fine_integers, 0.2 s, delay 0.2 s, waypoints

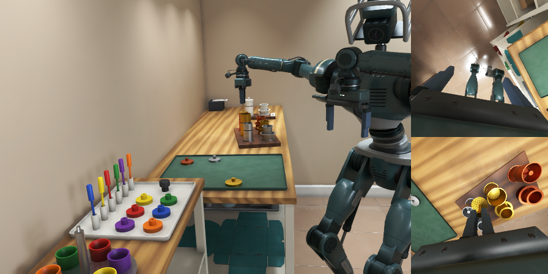R 161 -671 218, 2 0 -100, -81 -58 -2, 11. L 391 143 252, 0 0 -100, 0 -100 0, 110. Base. Camera 1285 824 536, -49 -83 -26, -85 52 -7
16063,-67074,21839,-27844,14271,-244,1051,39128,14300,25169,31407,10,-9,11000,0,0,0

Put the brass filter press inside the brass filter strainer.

13880,-69893,22797,-27807,14559,-128,0,39131,14303,25168,31407,9,-13,11000,23,22,1
